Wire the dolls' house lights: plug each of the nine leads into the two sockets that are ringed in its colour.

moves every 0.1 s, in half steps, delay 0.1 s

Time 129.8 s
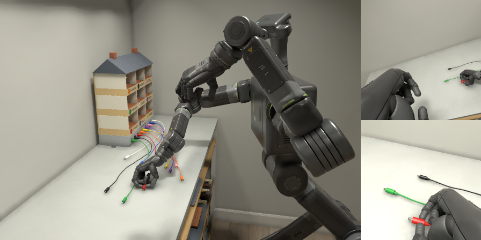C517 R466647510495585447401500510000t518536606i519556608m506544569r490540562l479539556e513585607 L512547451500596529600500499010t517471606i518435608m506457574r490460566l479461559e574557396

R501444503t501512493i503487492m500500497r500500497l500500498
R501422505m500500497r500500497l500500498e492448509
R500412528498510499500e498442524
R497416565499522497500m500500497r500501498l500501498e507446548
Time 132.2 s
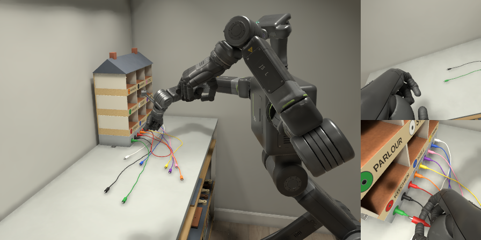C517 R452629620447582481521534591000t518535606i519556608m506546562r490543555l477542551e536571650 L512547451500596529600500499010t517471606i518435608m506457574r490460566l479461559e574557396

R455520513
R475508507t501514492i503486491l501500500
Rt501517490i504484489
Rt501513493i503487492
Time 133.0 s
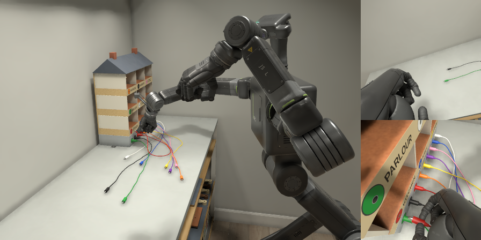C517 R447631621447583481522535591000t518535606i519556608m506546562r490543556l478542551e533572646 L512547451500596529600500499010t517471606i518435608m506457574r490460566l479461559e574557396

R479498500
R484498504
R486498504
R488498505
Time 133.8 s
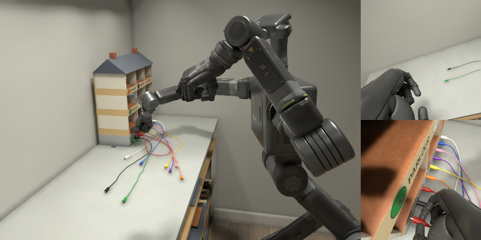C517 R442631622449584481521534592000t517535606i519556608m506546562r490543556l478542551e530573643 L512547451500596529600500499010t517471606i518435608m506457574r490460566l479461559e574557396

Rt503522486i505479484
R497496501501502503500t504525482i506476480
R495492501501504505500t504526481i506476479
R493490500502508508500
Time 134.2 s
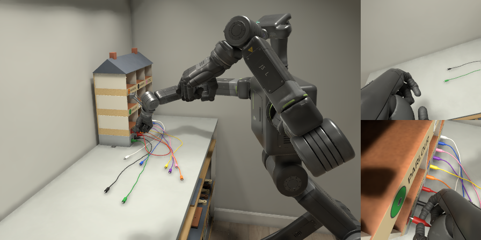C517 R442631622447583482522534591000t517536606i519556608m506546562r490543556l478542551e530573643 L512547451500596529600500499010t517471606i518435608m506457574r490460566l479461559e574557396

R488488500502510508500i506475479
R486490501502508508500
R481490501
R480488502501502503500
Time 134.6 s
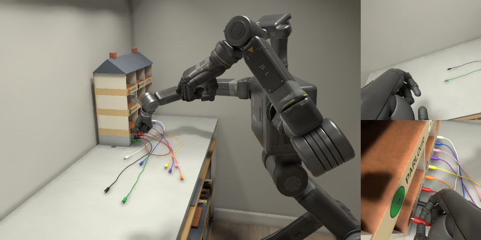C517 R441631622444582486526534591000t516537605i518557609m506546562r490543556l478542551e529573642 L513547451500596529600501499010t517471606i518435608m506457574r490460566l479461559e574557396

R477488503499502502500
R477490503
Re493490492
hold
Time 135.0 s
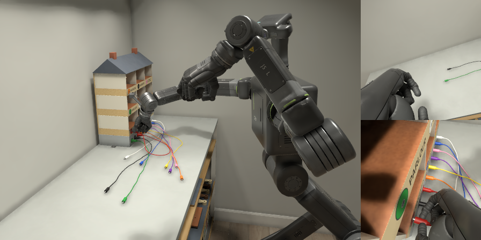C517 R440630622444582486527534590000t514537605i518557609m506546562r490543556l478542551e528573641 L513547451500596529600501498010t517471606i518435608m506457574r490460566l479461559e574557396

hold
hold
hold
R496496500t503513492i503485491
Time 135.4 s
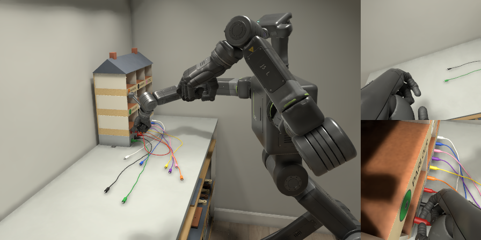C517 R439630622444582486527534590000t515537605i518557609m506546562r490543556l478542551e528572641 L513547451500596529600500499010t517471606i518435608m506457574r490460566l479461559e574557396

R503498499t500500499i500499500
R503498499500500500500t500499500i500501500
R504496500t500498500i500502500
R513482501t500498500
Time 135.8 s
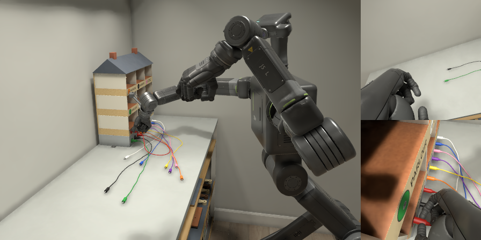C517 R440630622444582486527534590002t515535605i518559609m506546562r490543556l478542551e528572641 L512547451500596529600500499010t517471606i518435608m506457574r490460566l479461559e574557396

R529466503502496501500t500497500i500502500
R549462496504482500500t501492501i499508499m500499504r500498504l500499503
R565468484508466502500t501488502i498513498m500499506
R574474476511454502500t499485502i498515499m500500506r500498507l501498506
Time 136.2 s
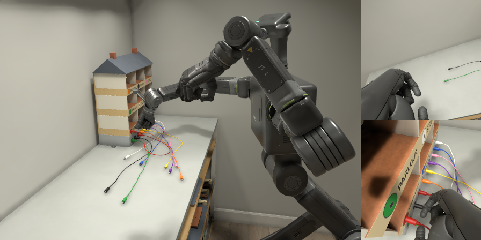C517 R448624620445582482516531594014t515527606i517567608m506545566r490542559l478541553e535570648 L512547451500596529600500499010t517471606i518435608m506457574r490460566l479461559e574557396

R577478471511450502500t498484507i497515505m500500506r500500504l500499503e564484553
R577482466511446502500t498485513i498516514m500499505r500500504l500500503e562486545
R575486462511446502500t500484515i499515516m500499504l500500502e560492539
R572488459511444502500t503487510i501512510m500499503r500500502e561492538
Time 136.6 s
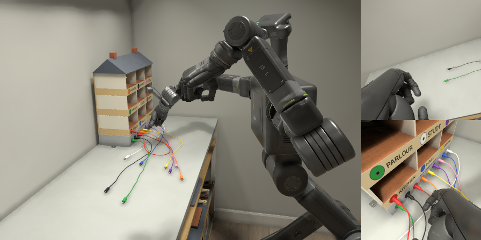C517 R463620613453583470481524595045t514506620i514590622m506544572r490541564l478540557e547567658 L512547451500596529600500499010t517471606i518435608m506457574r490460566l479461559e574557396

R572492456511444502500t503493504
R568494449508444502500t500497501r500499501l501500501
R564496445506446501500t500499500r500499501
R561502438504444500500t499499500
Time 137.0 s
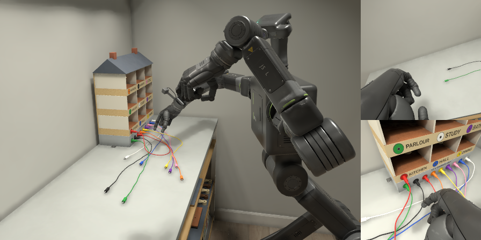C517 R480619601467585458442517580055t515499624i515595625m506543574r490540566l479540559e557567663 L512547451500596529600500499010t517471606i518435608m506457574r490460566l479461559e574557396

R556504435503444502500l500499501
R553508431502444501500
R553508429503444499500
R552510426503444499500e498496499
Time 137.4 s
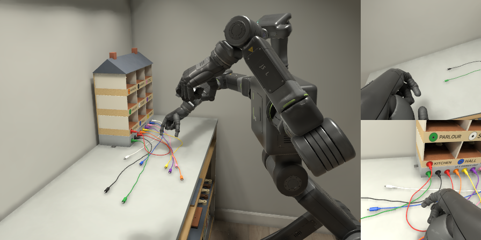C517 R490621589482586451419515556056t515498624i515595625m506543574r490540566l479539560e561568664 L512547451500596529600500499010t517471606i518435608m506457574r490460566l479461559e574557396

R551510423502444501500
R549514422502444501500
R547520423503446499500
R538532425503448499500
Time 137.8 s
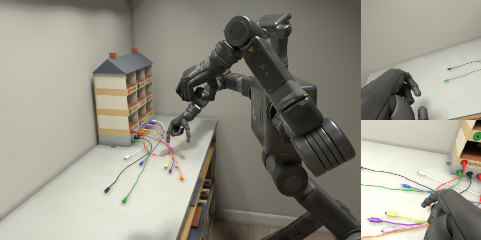C517 R501624573501587450403514521056t515498624i515595625m506543574r490540566l479539560e558568663 L512547451500596529600500499010t517471606i518435608m506457574r490460566l479461559e574557396

R527544430501454498500
R506552446500468500500
R493552464500482500500e458520476
R490534485
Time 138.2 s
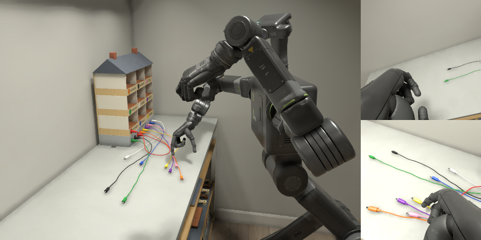C517 R504634562513587453401514498056t515498624i515595625m506543574r490540566l479539560e549572658 L512547451500596529600500499010t517471606i518435608m506457574r490460566l479461559e574557396

hold
hold
hold
R491510488
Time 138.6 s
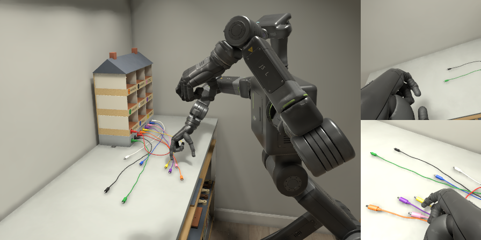C517 R503635561513587453401514498056t515498624i515595625m506543574r490540566l479539560e548573658 L512547451500596529600500499010t517471606i518435608m506457574r490460566l479461559e574557396

R483520474
R483530477497502501500
R488530489
R486520501
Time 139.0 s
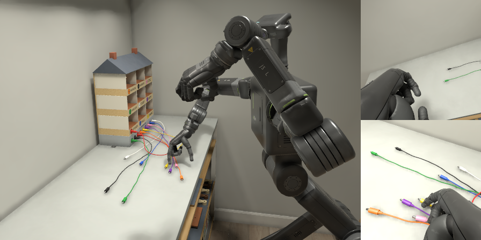C517 R500641557513587452401514498056t515498624i515595625m506543574r490540566l479539560e543577654 L512547451500596529600500499010t517471606i518435608m506457574r490460566l479461559e574557396

R481506505
R483498506
hold
hold
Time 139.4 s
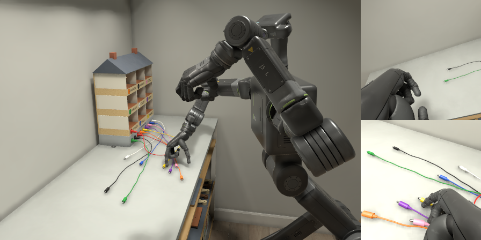C517 R497641558513587452401514498056t515498624i515595625m506543574r490540566l479539560e543577654 L512547451500596529600500499010t517471606i518435608m506457574r490460566l479461559e574557396

hold
hold
hold
R502500501
R502502501
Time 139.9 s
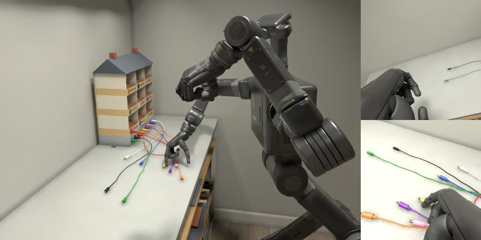C517 R497641558513587452401514498056t515498624i515595625m506543574r490540566l479539560e543577654 L512547451500596529600500499010t517471606i518435608m506457574r490460566l479461559e574557396

hold
hold
hold
hold
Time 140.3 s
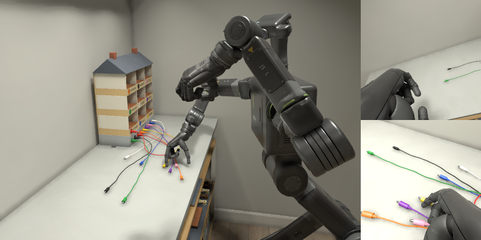C517 R497642558513587452401514498056t515498624i515595625m506543574r490540566l479539560e543577654 L512547451500596529600500499010t517471606i518435608m506457574r490460566l479461559e574557396

R495490504500502500500t500502500i499498500
R491480508501504503500t500506499i499492496
R488476509500506504500t501510493i500488489
R487478511499508506500t500512486i501488484
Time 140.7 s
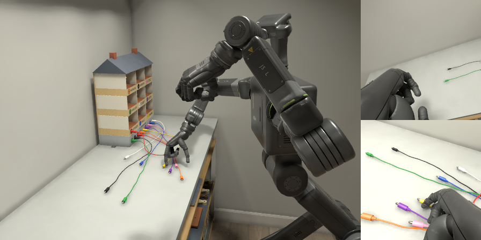C517 R496639559511587452401513500048t515503624i515588623m506543574r490540566l479539560e543576654 L512547451500596529600500499010t517471606i518435608m506457574r490460566l479461559e574557396

R482488515496510507500t501511484i502490487e509494508
R476496518496512507500t501509489i502490493
R472504521497514510500t501512495i501490498
R472504521497516510500t501510498i500495499
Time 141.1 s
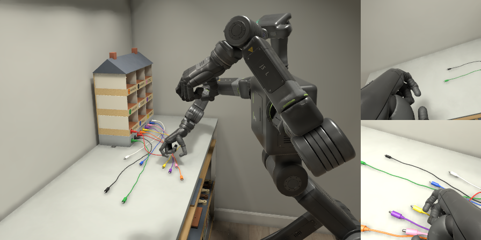C517 R492637561503586449401508507026t517518607i517573608m506543574r490540566l479539560e545576655 L512547451500596529600500499010t517471606i518435608m506457574r490460566l479461559e574557396

R475504520497514510500t501509499i500495500
R477502517498512508500t500502499i500498499
R480504514499512506500t500504498i502489496m500500498r500500498l500501498
R483502513499510506500t499496500i500497500m500501500r500500501l501500500
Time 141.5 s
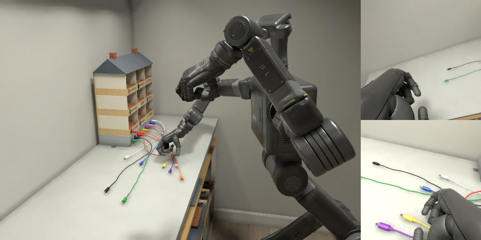C517 R486639565493585448401502517012t517527606i518565606m506543574r490540565l478539559e546579656 L512547451500596529600500499010t517471606i518435608m506457574r490460566l479461559e574557396

R489502507t501501501m500500501r500500501l500500501
R495500504499502502500t501507499i501495499m499500500r499500500l501500500
Rt500500501i500501501m500500501r499500500l500500501
Rt500500501l501500500
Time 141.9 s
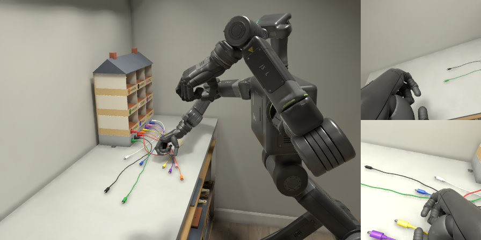C517 R484639566490585448402500520006t518531606i518561606m506543574r490540566l479539559e547579656 L512547451500596529600500499010t517471606i518435608m506457574r490460566l479461559e574557396

Rt500498501m500500501l500500501
R497506489r501500500
R494518466500502500500
R491528456
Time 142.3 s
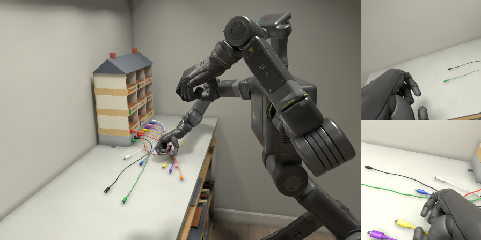C517 R484640563489585448402500520010t518529607i518565608m506543575r490540566l479539560e544581654 L512547451500596529600500499010t517471606i518435608m506457574r490460566l479461559e574557396

R492532458l500500499
R493532475e477522475
R498528487e487516483
R499520497e495510493
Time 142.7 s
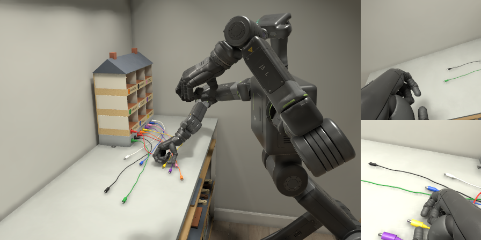C517 R482647557489585448402500521010t518529607i518565608m506543575r490540566l478539559e539586649 L512547451500596529600500499010t517471606i518435608m506457574r490460566l479461559e574557396

R502510501
hold
R501502503502500501500
hold
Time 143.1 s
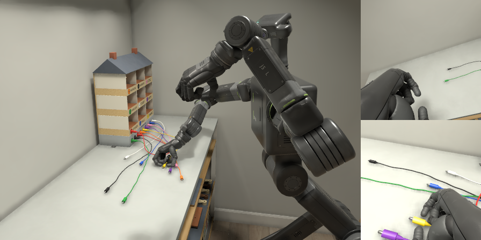C517 R482648557489585448402500520010t518529606i518565608m506543575r490540566l478539559e539587648 L512547451500596529600500499010t517471606i518435608m506457574r490460566l479461559e574557396

Rt499500500
Ri499501500
hold
Rt499505500i500495500
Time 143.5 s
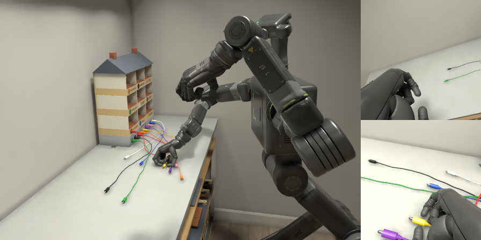C517 R482648557489585448402500520010t518529606i518565608m506543575r490540566l478539559e539587648 L512547451500596529600500499010t517471606i518435608m506457574r490460566l479461559e574557396

hold
hold
Ri501495500
Ri501495500
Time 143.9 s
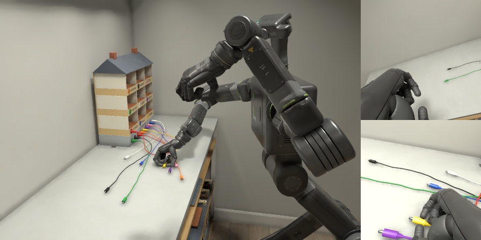C517 R482648557489585448402500520004t518533606i518560608m506543574r490540566l478539559e539587648 L512547451500596529600500499010t517471606i518435608m506457574r490460566l479461559e574557396

Rt500502500i501495500
Rt500503498i500495497m500500499
Rt501515492i502486491m500500497r500501498l500500498
Rt503524484i505478483r500500497l501500497
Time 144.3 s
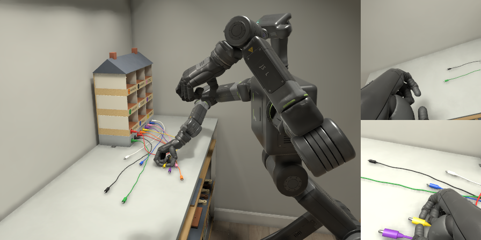C517 R482648557489585448402500521001t518534606i519556607m506543574r490540566l478539559e539587648 L512547451500596529600500499010t517471606i518435608m506457574r490460566l479461559e574557396

Rt503526482i505476481m500500497
R500490500m500500497r500500497l501501497
R500470500t504526481i506475480m500500497r500500497
R501442503t504525482i506476481m500500497l500500498
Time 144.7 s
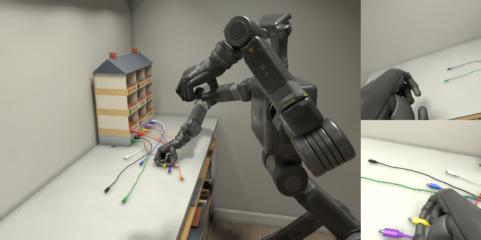C517 R482647557489585449402500520000t518536606i519556608m506543570r491540562l479540555e539586648 L512547451500596529600500499010t517471606i518435608m506457574r490460566l479461559e574557396

R500418507498502499500t503521486i505479485m500500497r499500497l500500498e501454514
R503412532498508499500t502517489i504482488m500500497l500500498e517446526
R506418573499520497500t502513493i503486492m500500497r500501497l500501498e547446546
R511438610499528495500m500500497r500501497l500501498e577456558
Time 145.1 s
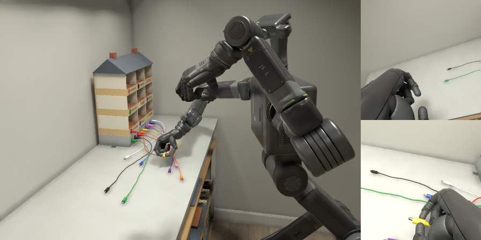C517 R483630563486585449404500526000t518536606i518556608m506543565r490540558l479540553e543577654 L512547451500596529600500499010t517471606i518435608m506457574r490460566l479461559e574557396

R512456632497534494500e595464559
R512470636497536494500t502516490i504484489m500501498r500501499l500501499e600474551
R511472638498536496500i503485490e604472544
R512476636499536495500t502514493i503487492m500502499r500502499
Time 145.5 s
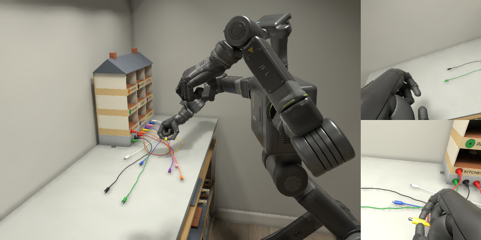C517 R484624587479585451411504546000t518535606i519556608m506544563r490541556l478541551e563570665 L512547451500596529600500499010t517471606i518435608m506457574r490460566l479461559e574557396

R513476634499536495500m500501500
R512480636499538495500
R510486639496538495500
R510494639496538495500
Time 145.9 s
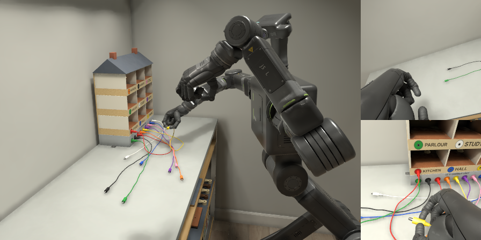C517 R486619614470585456426508567000t518535606i518556608m506545562r490543556l478542551e582567669 L512547451500596529600500499010t517471606i518435608m506457574r490460566l479461559e574557396

R511500638496536495500
R512506636496536495500
R510508635496538495500
R507508636498538496500
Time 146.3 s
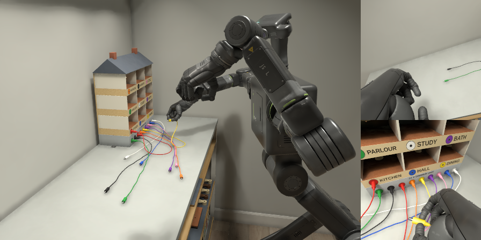C517 R489620645461584463449514585000t518535606i518556608m506545562r490543556l478542551e594565669 L513547451500596529600500499010t517471606i518435608m506457574r490460566l479461559e574557396

R507508636496538495500
R496512631493544496500
R478512621489552496500
R455516599485556494500t502515491i503486491
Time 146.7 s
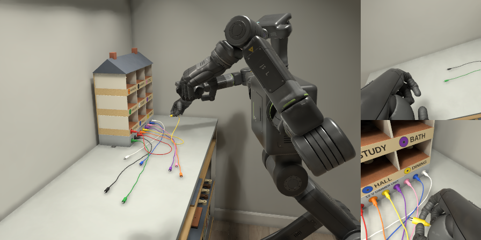C517 R489622669454584470472518594000t518535606i518556608m506545562r490543556l478542551e594565669 L513547451500596529600501499010t517471606i518435608m506457574r490460566l479461559e574557396

R435518576482560494500t502518489i504483489
R421522554482556494500t503520487i505481486e387514492
R411524543482550494500t503523485i505479484e379510481
R412522532489536496500t504525482i506477481
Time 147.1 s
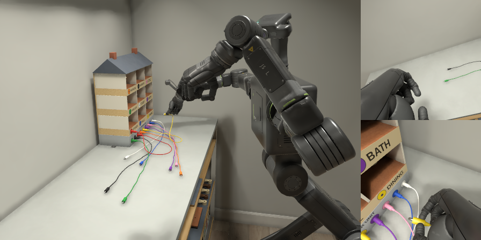C517 R476626684448583479510531595000t518535606i519556608m506545562r490543556l478542551e573567668 L512547451500596529600500499010t517471606i518435608m506457574r490460566l479461559e574557396

R423524522495520497500t504527480i506475479
R445518512500508500500
hold
R495500501t504525481i506476480
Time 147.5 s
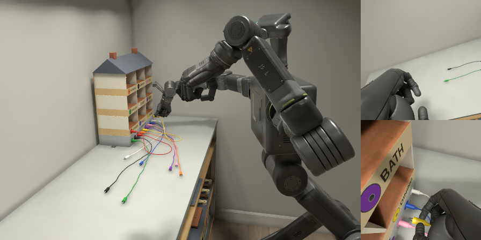C517 R461630688446582482522534591000t518536606i519556609m506545562r490543556l478542551e559570663 L512547451500596529600500499010t517471606i518435608m506457574r490460566l479461559e574557396

Rt503521485i505479484m500500499r499501499l500501499
R501498498t502518489i504482488m500501498r499501498
Rt502513492i503486491
Rm501500500r500501500
